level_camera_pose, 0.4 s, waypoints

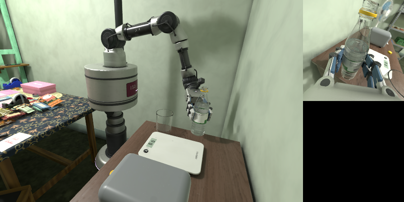R 219 281 578, -2 31 -95, -100 0 2, 59. Camera 392, 1 37 93, 100 -3 0
R555570394498531405400500502059

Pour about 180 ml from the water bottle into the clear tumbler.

R555551394498532405400500502045
